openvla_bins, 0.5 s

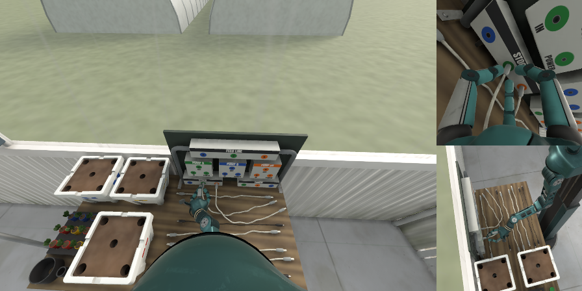R -95 247 859, 1 -52 86, 87 -42 -26, 25, tips 0 -20 152, 18 10 152, -18 10 152. Base. Camera 1652, 0 -67 -74

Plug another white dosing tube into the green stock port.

114 123 103 102 99 86 43 128 128 128 128 128 128 128 128 128 128 128 128
